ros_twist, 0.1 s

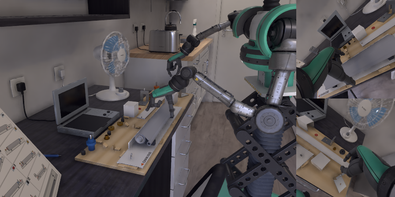R 421 -324 158, 0 14 -99, 99 -13 -2, 8, tips 16 29 124, 16 60 124, 6 43 74, -10 40 66, -21 39 59. L 479 119 102, 10 -1 -100, -97 24 -10, 70, tips 15 12 123, 15 -101 125, 6 -44 74, -10 -41 66, -22 -39 59. Base. Camera 423 1130 511, 10 -94 -33, -99 -10 0

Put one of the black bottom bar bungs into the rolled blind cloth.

right_twist: {linear: {x: -0.018, y: -0.111, z: -0.074}, angular: {x: -0.19, y: 0.01, z: -0.12}}
right_gripper: {position: 0.000}
right_thumb: {thumb_x: 0.013, thumb_y: 0.166, thumb_z: -0.056}
right_index: {index_x: 0.023, index_y: -0.150, index_z: -0.059}
right_middle: {middle_x: 0.000, middle_y: 0.000, middle_z: -0.034}
right_ring: {ring_x: 0.000, ring_y: 0.010, ring_z: -0.017}
right_little: {little_x: 0.000, little_y: 0.000, little_z: 0.000}
left_twist: {linear: {x: 0.000, y: 0.000, z: 0.000}, angular: {x: 0.00, y: 0.00, z: 0.00}}
left_gripper: {position: 0.070}
left_thumb: {thumb_x: 0.000, thumb_y: 0.000, thumb_z: 0.000}
left_index: {index_x: 0.000, index_y: 0.000, index_z: 0.000}
left_middle: {middle_x: 0.000, middle_y: 0.000, middle_z: 0.000}
left_ring: {ring_x: 0.000, ring_y: 0.000, ring_z: 0.000}
left_little: {little_x: 0.000, little_y: 0.000, little_z: 0.000}
cmd_vel: {linear: {x: 0.000, y: 0.000}, angular: {z: 0.00}}
